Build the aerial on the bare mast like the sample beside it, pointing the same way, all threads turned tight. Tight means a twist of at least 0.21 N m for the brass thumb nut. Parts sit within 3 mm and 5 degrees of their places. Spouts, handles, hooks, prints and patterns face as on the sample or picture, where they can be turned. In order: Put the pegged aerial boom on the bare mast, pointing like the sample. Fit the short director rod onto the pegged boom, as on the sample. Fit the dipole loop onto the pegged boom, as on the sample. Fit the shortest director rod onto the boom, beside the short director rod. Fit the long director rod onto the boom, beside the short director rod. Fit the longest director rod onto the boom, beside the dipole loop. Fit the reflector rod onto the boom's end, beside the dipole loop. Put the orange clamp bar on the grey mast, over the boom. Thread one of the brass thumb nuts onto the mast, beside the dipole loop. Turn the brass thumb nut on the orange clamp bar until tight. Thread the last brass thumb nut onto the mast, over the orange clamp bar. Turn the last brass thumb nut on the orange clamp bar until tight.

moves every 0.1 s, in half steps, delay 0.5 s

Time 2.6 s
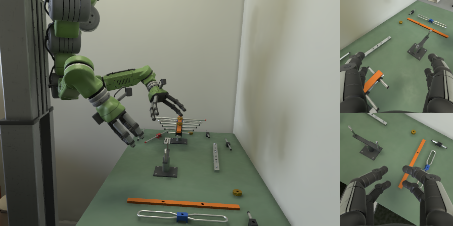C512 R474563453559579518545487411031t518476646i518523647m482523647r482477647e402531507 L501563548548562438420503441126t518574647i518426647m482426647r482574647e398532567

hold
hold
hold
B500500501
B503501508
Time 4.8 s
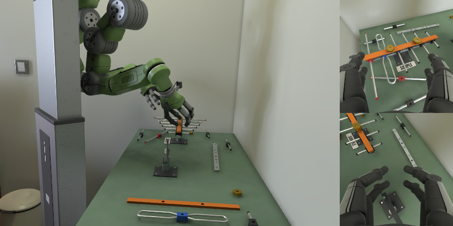C512 R516564523541579545584488447031t518476646i518523647m482523647r482477647e425530532 L491563619573562471461502408126t518574647i518426647m482426647r482574647e393534581

hold
hold
hold
hold
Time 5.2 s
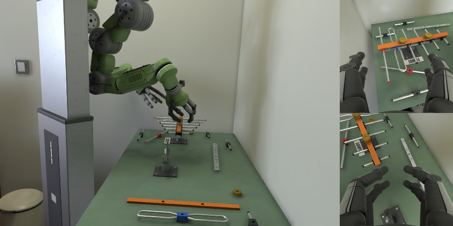C512 R519563536537579549588487454031t518476646i518523647m482523647r482477647e428530538 L485563629575562477469502405126t518574647i518426647m482426647r482574647e390534583

R510502504
R524508504
R541522507
R557534510
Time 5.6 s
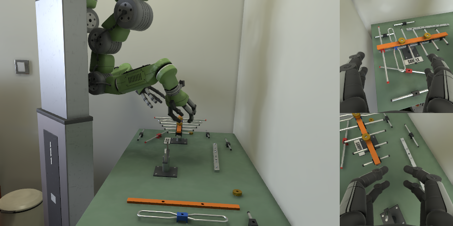C512 R519563535537579549588487454031t518476646i518523647m482523647r482477647e428530537 L485563628575562477469503405126t518574647i518426647m482426647r482574647e391534583

R567546513493496503500
R568550516488492508500
R557544514482488513500
R543534509475486516500
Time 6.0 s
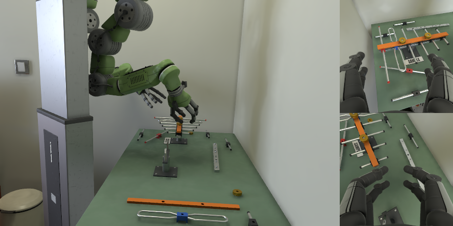C512 R522565536537579549588487454031t518476646i518523647m482523647r482477647e429532535 L485563629575562477469502405126t518574647i518426647m482426647r482574647e391534583

R535530508473486518500
R533528510473486516500
R533530510471486515500
R535530510469484515500
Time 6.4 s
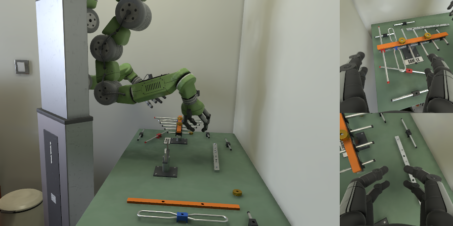C512 R536575539531583546590489458031t518476646i518523647m482523647r482477647e440538524 L485563628575562477469503405126t518574647i518426647m482426647r482574647e391534583

R535530510471484513500
R533532510472486511500
R531532509472488509500
R531530509476490508500
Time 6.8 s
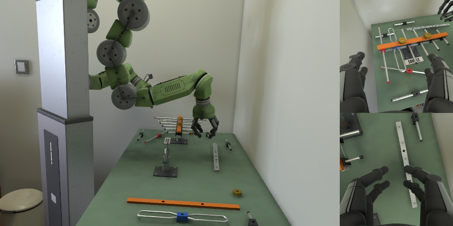C512 R543583541515594530595494470031t518476646i518523647m482523647r482477647e457541519 L485563629575562477469503405126t518574647i518426647m482426647r482574647e391534583

R525524508485494504500
R517516505494496501500
R508508501
hold
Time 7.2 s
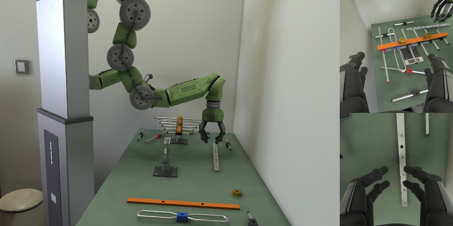C512 R551590543503599510598499482031t518476646i518523647m482523647r482477647e473541521 L486563629575562477469503405126t518574647i518426647m482426647r482574647e391534583

hold
hold
hold
R498498500
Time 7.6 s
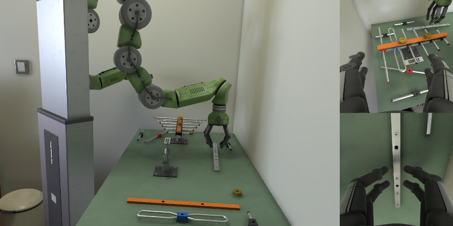C512 R556595544499600500599501487031t518476646i518523647m482523647r482477647e482540524 L486563629575562477469503405126t518574647i518426647m482426647r482574647e391534583

R496498497
hold
hold
R498498500
hold
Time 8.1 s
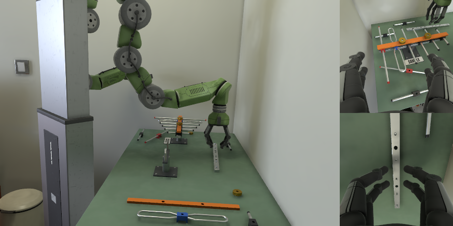C512 R556595544500600500599500487031t518476646i518523647m482523647r482477647e482540524 L486563629575562477469503405126t518574647i518426647m482426647r482574647e391534583

hold
R498506500
R498514498
R498528498
R498540498
R498540498
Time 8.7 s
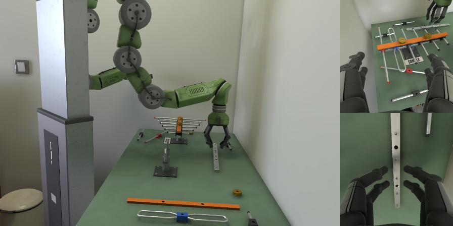C512 R556595544500600500599500487031t518476646i518523647m482523647r482477647e482540524 L485563629575562477469503405126t518574647i518426647m482426647r482574647e391534583

R498534500498502498500t500502500i500497500m500497500r500503500
R496524499t500504500i500495500m500495500r500505500
R498514500t500504500i500495500m500495500r500505500
R498508500t500504500i500494500m500494500r500506500
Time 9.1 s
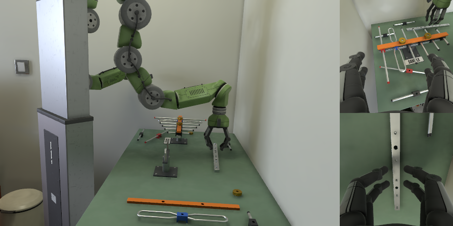C512 R556598544500600500599500487031t518476646i518523647m482523647r482477647e482541524 L486563629575562477469503405126t518574647i518426647m482426647r482574647e391534583

Rt500504500i500494500m500494500r500506500
Rt500504500i500495500m500494500
Rt500502500i500499499m500500499r500501499
Rt500507497i500487495m500487495r500513495
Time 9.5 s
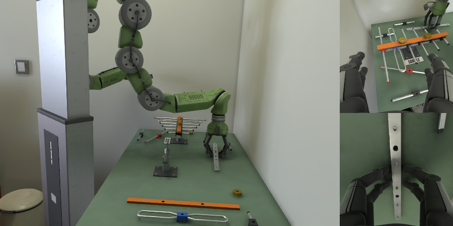C512 R556606544500600499599500486027t518478646i518521647m482521647r482479647e481542524 L486563629575562477469503405126t518574647i518426647m482426647r482574647e391534583

Rt500516493i500475488m500475488r500525488
Rt500522489i500467482m500467482r500533482
Rt500521490i500469483r500532483
R496498497m500469483
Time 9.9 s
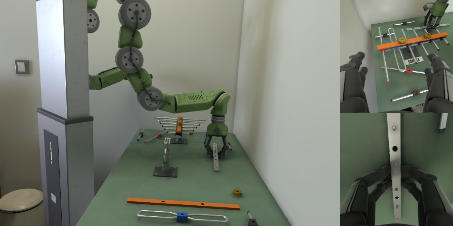C512 R556607544501600499599499486018t518483647i518516647m482516647r482483647e481542524 L485563629575562477469503405126t518574647i518426647m482426647r482574647e391534583

R498490498
R499478496
R497464481
R490454462500498500500
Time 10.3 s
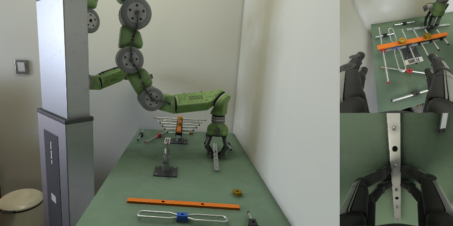C512 R556607544500600499599499486014t518484646i518514646m482514646r482485646e481542524 L486563629575562477469503405126t518574647i518426647m482426647r482574647e391534583

R473446443
R453442431500498500500e456500484
R437444430e443502486
R428448435500496502500
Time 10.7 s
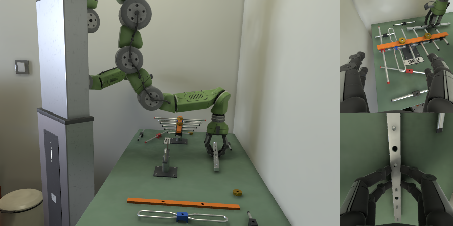C512 R556604543500600499599500486014t518484646i518514646m482514646r482485646e481542524 L486563629575562477469503405126t518574647i518426647m482426647r482574647e391534583

R423450438
R419454442500496502500
R414458445
R409460448498496502500
